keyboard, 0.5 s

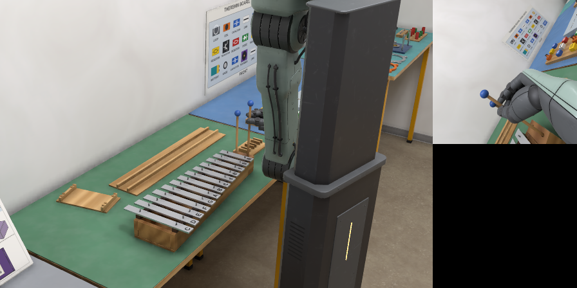R 140 793 1804, -100 -2 -9, -9 1 100, 3, tips 20 43 149, 31 65 150, 8 65 150, -14 52 67. Base. Camera 994, 1 44 90, 100 -3 0

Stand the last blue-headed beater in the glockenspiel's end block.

> d1 f25 s5 i2 x3
